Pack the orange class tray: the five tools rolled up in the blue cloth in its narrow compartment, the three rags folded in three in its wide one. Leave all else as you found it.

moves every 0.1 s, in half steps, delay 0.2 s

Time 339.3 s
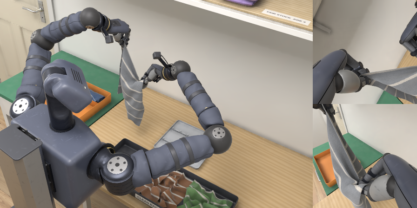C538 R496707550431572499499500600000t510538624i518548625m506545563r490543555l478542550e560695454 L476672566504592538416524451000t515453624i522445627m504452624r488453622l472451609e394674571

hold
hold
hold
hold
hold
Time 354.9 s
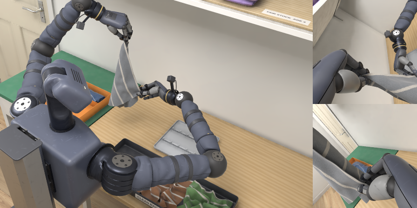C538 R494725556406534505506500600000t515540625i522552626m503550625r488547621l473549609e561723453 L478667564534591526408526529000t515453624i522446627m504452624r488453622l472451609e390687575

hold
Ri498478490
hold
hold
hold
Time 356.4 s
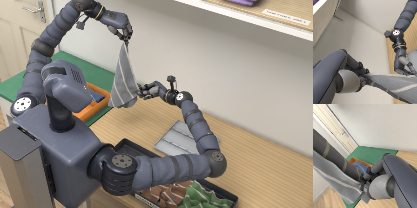C538 R494725556406534505506500600000t514544624i522552626m502548625r488547621l472549609e561723453 L478667564534591526408526529000t515453624i522446627m504452624r488453622l472451609e390687575

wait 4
R501488497495504489500 L488500511496490501500
R502476496493508478500 L476500521492478503500
R502470496492510474500 L468500524489474502500
R501472494492510474500e502412496 L468500524489472502500
R504470495492510474500e499414496 L471500525491472504500e474490494
R505472494492512474500e495428496 L473502524491474504500
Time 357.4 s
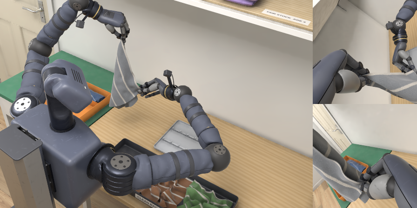C538 R494721555411546508511504599000t514544624i522552626m502548625r488547621l472549609e562712452 L474667568529592525405526516000t515453624i522446627m504452624r488453622l472451609e386687575

R504478495490510475500e493440497 L475508520492476503500
R502484496491508477500e489444502 L477516516492478503500
R503486498493508478500e488448501 L479520515492478503500
R502488496494508480500 L480522516492478503500
R502488496493508478500 L479522515492478503500
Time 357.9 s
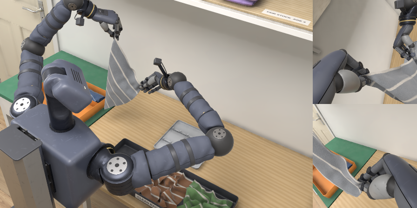C538 R496716554425566511521508597000t515544623i522552626m502548625r488547621l472549609e561693452 L466669573521595523403523490000t515452624i522445627m504452624r488453622l472451609e380686574

R504486495493508478500 L477520516492478503500
R502486496493508478500 L477520516492478503500
R502488496493508478500 L480522516492478503500
R501492497493508478500 L482530512491478501500
R499498496493508478500 L484540509491478501500
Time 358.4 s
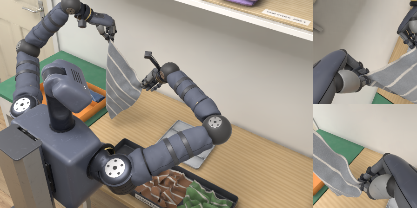C538 R498713553441580512530509595000t515545623i522552626m502547624r488547621l472549609e557681453 L460675578514597520407519469000t515452624i522445627m504452624r488453622l472451609e375688573

R499500496493508478500 L487542509492476503500
R498500497493508478500 L487542509492476503500
R499500496493508478500e474460511 L487542509492478503500
R499500496493508478500 L486542507492478503500
R499500496494508477500 L486544507492478503500
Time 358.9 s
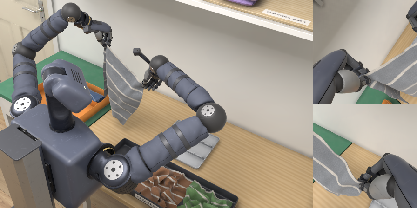C538 R498712552459591510540508591000t515545623i522552626m502547624r488547621l472549609e551671455 L455685580508599514416515448000t516452624i522445627m504452624r488453622l472451609e370692573

R498502497493508478500 L487544509492478503500
R499504498494506480500 L490546507492480503500
R499508498493506483500 L492548503492482503500
R498510497494506485500 L496550501494484502500
R498512497494506485500 L495550503496484501500e485512496
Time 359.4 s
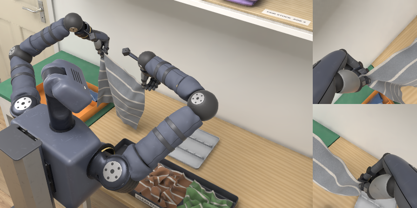C538 R499713551478597506547505588000t515545623i522552626m502547624r488547621l472549609e544663459 L451697582503600508428508431000t515452624i522444627m504452624r488453622l472451609e366696572

R498510497494506485500 L494550502494484502500e485510496
R498510497494506485500 L494550502494484502500
R498512497494506485500 L494550502494484502500
R499510498495506486500 L494546502494484502500
R499506498498504489500 L498528501
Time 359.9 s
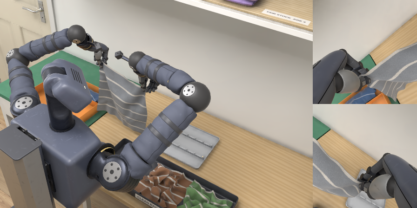C538 R499716550493600501553503585000t515545623i522553626m502547624r488547621l472549609e538658463 L450711583501600503439503421000t515452624i522444627m504452624r488453622l472451609e362700572

L500510500
R499500498500500500500
hold
hold
hold
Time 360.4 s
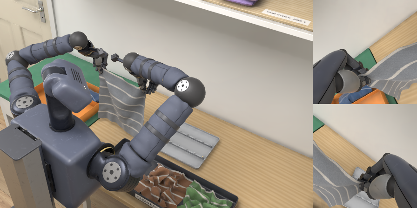C538 R499718550500600500555500583000t515545623i522553626m502547624r488547621l472549609e535656465 L449718583500600500445500417000t516452624i522444627m504452624r488453622l472451609e361702571

hold
hold
hold
hold
hold
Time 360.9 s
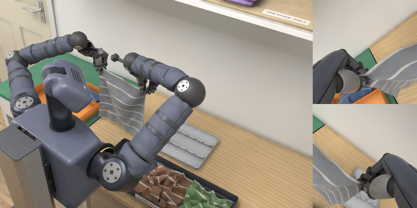C538 R499718550500600500555500583000t515545623i522553626m502547624r488547621l472549609e535657465 L449718583500600500444500417000t516452624i522444627m504452624r488453622l472451609e361702571

hold
hold
hold
hold
hold
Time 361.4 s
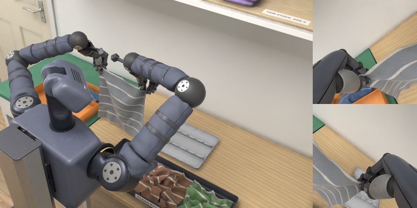C538 R499718550500600500555500583000t515545623i522553626m502547624r488547621l472549609e535657465 L449718583500600500444500417000t516452624i522444627m504452624r488453622l472451609e361702571

hold
hold
hold
hold
hold
hold
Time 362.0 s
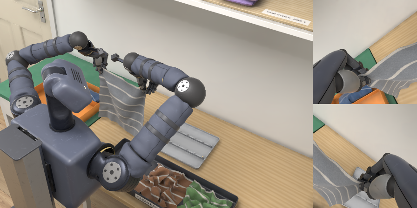C538 R499718550500600500555500583000t515545623i522553626m502547624r488547621l472549609e535657465 L449718583500600500444500417000t516452624i522444627m504452624r488453622l472451609e361702571

R503508501 L499508503
R506518501 L501516504
R507522503 L502520506
R507520503e501504502 L500522507
R506520501e501502502 L499520506
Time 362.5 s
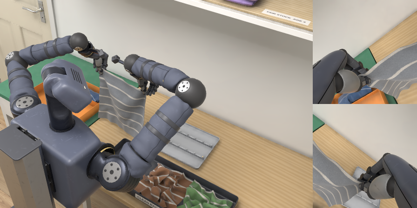C538 R500720550500600500555500583000t515545623i522553626m502547624r488547621l472549609e535657466 L449720584500600500444500417000t516452624i522444627m504452624r488453622l472451609e361703571

R507520503 L502520506
R511522512 L507522514
R516524520 L513524523
R517526525 L517526525
R517526525 L517526525
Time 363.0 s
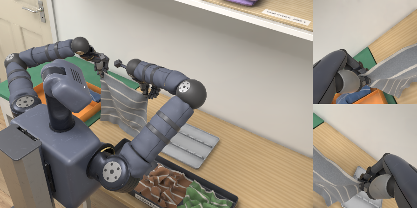C538 R502726552500600500555500583000t515545623i522553626m502547624r488547621l472549609e536659467 L450726587500600500444500417000t516452624i522444627m504452624r488453622l472451609e360705571

R517524525 L517524525
R517524525 L517524525
R518528526 L518526526502498499500
R518532526502500499500e497516517 L518530526
R518532526 L519532528502500499500
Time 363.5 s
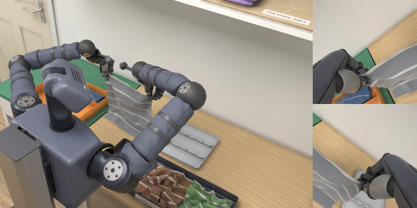C538 R507733559500600500555501583000t515545623i522553626m502547624r488547621l472549609e537665472 L455733594500600500445500417000t515452624i522444627m504452624r488453622l472451609e363708572

R518530526503500498500 L518532526503500498500e509506503
R519530528 L518530526
R518532526 L519528528
R519532528502500499500 L519532528502500499500
R519532528 L519532528503500498500
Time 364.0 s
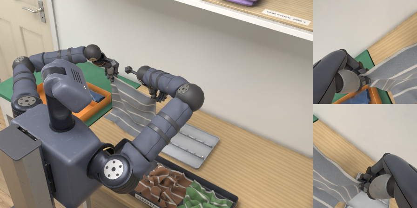C538 R512742566501600501555499584000t515545623i522553626m502547624r488547621l472549609e537670477 L460742601501600502445502417000t516452624i522444627m504452624r488453622l472451609e366711574

R516530528503500498500 L518532526
R516530528 L518530526
R518532526e507542517 L518530526502500499500
R520532525502500499500e507544517 L519532528503500498500
R521532527503502498500 L519532528
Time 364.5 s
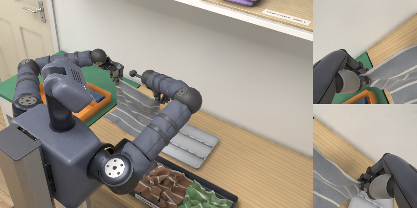C538 R517750574502600503555497584000t515545623i522552626m502547624r488547621l472549609e537678482 L465750609502600503445504417000t516452624i522444627m504452624r488453622l472451609e371714575

R519530528 L518530526
R516532528502500499500 L516530528503500498500
R518532526503500498500 L518532526
R518530526 L519532528
R518530526 L519530528502498499500
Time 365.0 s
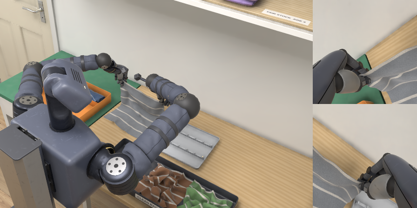C538 R522759582503600504555495583000t515545623i522552626m502547624r488547621l472549609e537687487 L470759617503600505445506417000t516452624i522444627m504452624r488453622l472451609e375718576

R519532528502500499500 L518530526503498498500
R519532528503500498500 L518530526503500498500
R518532526 L518532526
R517530525e482524517 L517530525502500499500
R510518515502500499500 L511516517
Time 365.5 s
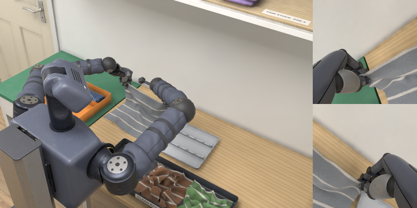C538 R527768590504600506555493583000t515545623i522552626m502547624r488547621l472549609e534696491 L475768625504600507445508417000t516452624i522444627m504452624r488453622l472451609e382722576

R503504505
L499498498502500499500
L499498498
hold
hold
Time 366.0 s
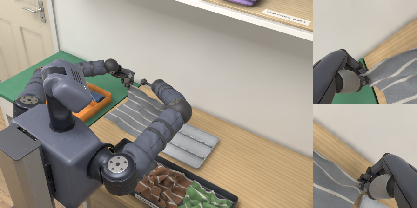C538 R529771592505600507555492583000t515545623i522552626m502547624r488547621l472549609e532700494 L477771627505600508445509417000t516452624i522444627m504452624r488453622l472451609e385724577

hold
hold
hold
R496502491505502497500 L497502495505502497500e487496499
R489502481510502493500e519496485 L493504490510502493500
R487502477512502492500e522502483 L491504487512502492500
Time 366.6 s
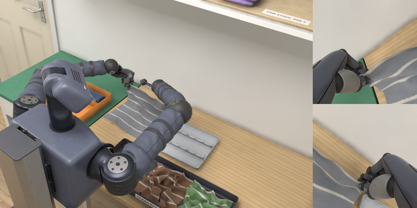C538 R529771592505600507555491583000t515545623i522552626m502547624r488547621l472549609e532699494 L477771627505600508445510417000t516452624i522444627m504452624r488453622l472451609e385724576

R489502476512504492500e520506484 L493504486512502492500
R489504476512504492500e517504486 L494504487512504492500
R488506479510504493500e514506488 L492506488512504492500
R489508481510502493500e513514491 L493510486509502492500
R489510481510502493500e513520491 L490512485509502492500
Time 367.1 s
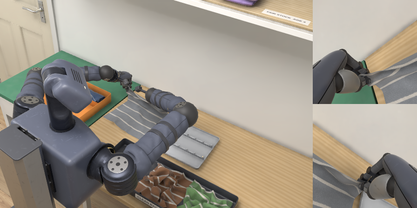C538 R526772586513598518556478580000t515545623i522552626m502547624r488547621l472549609e537700490 L476772624512597519444522421000t516452624i522444627m504452624r488453622l472451609e378725575

R489514481510502493500e512524492 L491512484510502493500
R490514482510502493500e510526493 L490514485510502493500
R490514482508502494500e508524494 L493514486509502492500
R490514482508504494500e507526495 L493514486507502493500
R490514482509504492500 L493514486508502494500
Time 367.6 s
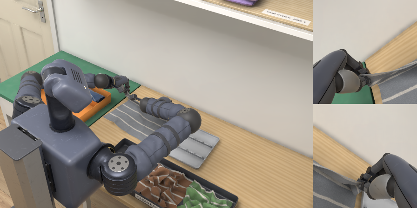C538 R523775582519595526556467576000t515545623i522552626m502547624r488547621l472549609e540705487 L473775621520594527444533424000t516452624i522444627m504452624r488453622l472451609e372729573

R490516482509502492500 L490514485510502493500
R490518485508500494500 L491516487508502494500
R491518487507502495500 L492518488507502495500
R493520486505502497500 L494520487504502495500
R493522486505500497500e502526496 L492520488504502495500
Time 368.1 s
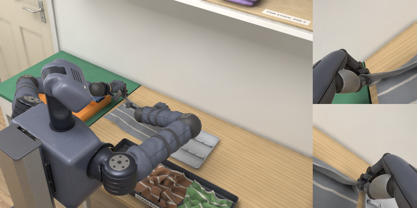C538 R521779578525591533555458572000t515545623i522552626m502547624r488547621l472549609e541710487 L471779617526591534445542428000t515452624i522444627m504452624r488453622l472451609e367732570

R494522487507502495500e503536493 L492520488507500495500
R491522487505502497500e501536494 L492520488507500495500
R491520487505502497500 L492520488505502497500
R492518488504500495500 L493518490505502497500
R494512492502500496500 L495510493
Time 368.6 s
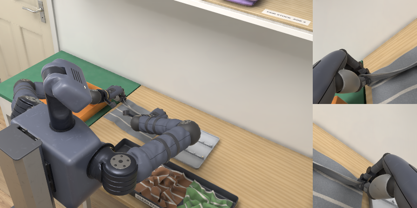C538 R519785574529588537555453569000t515545623i522552626m502547624r488547621l472549609e541718486 L469785614530588538446548431000t516453624i522445627m504452624r488453622l472451609e364736567

hold
L500500500
hold
hold
R502500503502500499500 L502500503502500499500
R505500507503500498500 L505502507503500498500
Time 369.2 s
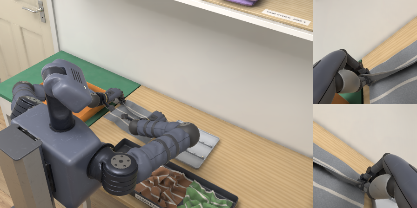C538 R518787573531587538554451568000t515545623i522552626m502547624r488547621l472549609e541721486 L469787613531587539446550432000t516453624i522445627m504452624r488453622l472451609e362738566

R506502508 L505504507
R506502508502500499500e499516498 L503502508503500498500
R505502507503500498500e501520494 L503502508
R505502507e501520494 L505502507502500499500
R503500505502500499500 L505500504502500499500
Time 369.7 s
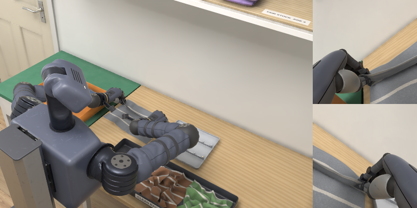C538 R519787575532586540553449567000t515545623i522552626m502547624r488547621l472549609e540722486 L469787615532585541447552433000t516453624i522445627m504452624r488453622l472451609e363739566

hold
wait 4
Rt504525487i497481491m502495497r500501501l500502500 Lt503475487i497522491m500504497r500498500l500499500
Rt502510495i498496499m501503500r499507501l499505500 Lt501492495i498510496m500495500r499493500l499494501
Rt501491500i499507499m501511501r498517502l499515501 Lt500512500i499496498m500488501r499481502l499484501
Rt500483502i499511500m501515501r500513500l500516500 Lt501513501i499495498m500483503r500487500l500485500
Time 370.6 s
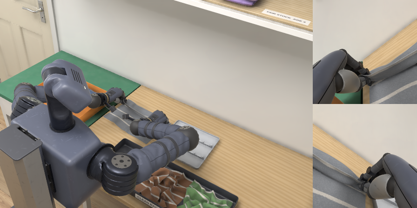C538 R520788576533585541553448567000t515545623i522552626m503547624r488547621l472549609e540725485 L470788616533585542447553434000t515453624i522444627m504452624r488453622l472451609e364740566

Rt500481502i499512499m501515501 Lt500522502i499491498m500484502r501493499l501488500
Ri500509499m501511500r501505499l501506499 Lt499515501r501496499l501494499
Rt500496500i500503499m500504500 Lt499507500i500495500m500497499
Rt500501500 Li500499500m501500500
Ri500498500 Lt500498500i500501500m500501500
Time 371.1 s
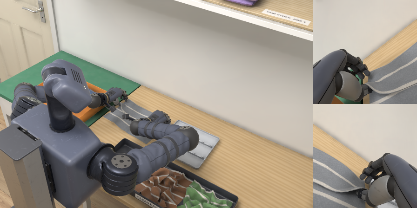C538 R520787576533585541553448567022t515528625i521566626m504564625r487562622l472566609e540725485 L470788616533585542447553434021t516471625i521436625m504435625r488438622l472434610e364740566

Ri500499500 Lt500499500
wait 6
R497494495 L497492495
R494486492498500501500 L493486490498500501500
R495482489 L492484488497500502500
R494484487497500502500 L492484488
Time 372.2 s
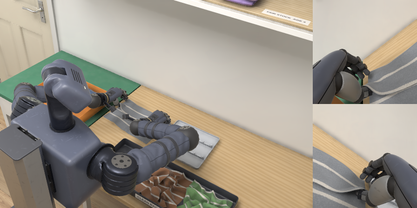C538 R519787575533585541553448567021t515529625i521565625m504565625r487565622l472567609e540725485 L470787616533585542447553434021t515471624i521435625m504435625r488435622l472433609e363740566

R492486488 L493484490498500501500
R494484492497500502500 L494484492497500502500e496480505
R496478498491500508500 L501478494490500507500
R499474503485500513500 L506472498483500514500
R502472506481500515500 L509470499480500516500
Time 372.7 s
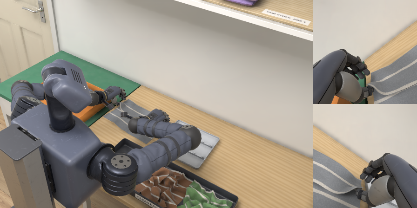C538 R518783572531587539554450568021t515529625i521565625m504565625r487565622l472567609e542722484 L468783613531586540446551432021t515471624i521435625m504435625r488435622l472433609e361736567

R502470506480500516500 L509472499481500515500
R502470506480500516500e504464499 L507472500481500515500
R502474506483500514500 L507472500481500515500
R499484503490500510500 L504482499
L502494499495500503500
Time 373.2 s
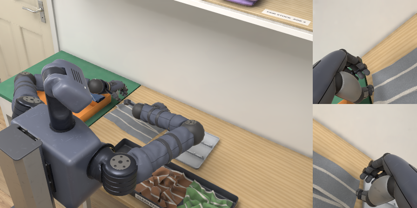C538 R517776573518596523559471575021t515529625i521565625m504565625r487565622l472567609e544714483 L469776612519595524441531425021t515471624i521435625m504435625r488435622l472433609e366728571

R500498500 L500500500498500501500
hold
R500502500t500496500i500504500m500504500r500504500l500505500 L500502500t500505500i500495500m500495500r500495500l501495500
R493512497497498502500t500492500i500508500m500508500r500508500l500508500 L498510494497502502500t500508500i500492500m500492500r500492500l501492500
R487522492492496506500m500507500 L497520488493504505500t500507500
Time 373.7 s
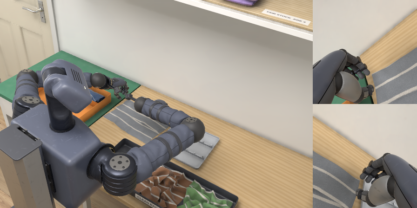C538 R517774573514597519561477576021t515529625i521565625m504565625r487565622l472567609e544712484 L470774612515597519440524424021t515471624i521435625m504435625r488435622l472433609e368726572

R484526491490496507500 L495526486492504506500
R483526492492496506500i500501500 L495528486491504508500
R483526492492494506500 L494528485491502508500
R484526491490494507500 L494526485491502508500
R484526491490496507500e497506502 L495526486491504508500
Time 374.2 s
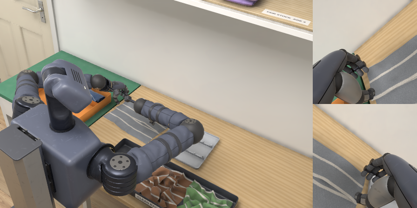C538 R514779572510599513559484579036t515521624i521573625m504573625r487573622l472575609e543715484 L469779609511599513437517425036t515479624i521427625m504427625r488427622l473425609e368727572

R484526491493496507500e497508502 L497526488492504506500
R489522495e497508502 L496522491495502503500
R497520495498500501500 L498520494
R498518497 L499518496
R499518498 L498518497
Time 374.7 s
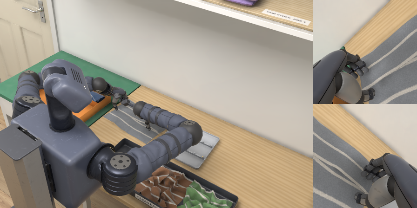C538 R510786569504600506556493582036t515521624i521572625m504573625r487573622l472575609e542717485 L467786605505600506434508425037t515479624i521427625m504427625r488427622l473425609e369728572

R499518498 L498518497
R499516498 L499516498
R499510498 L499510498
hold
R500504500 L500502500
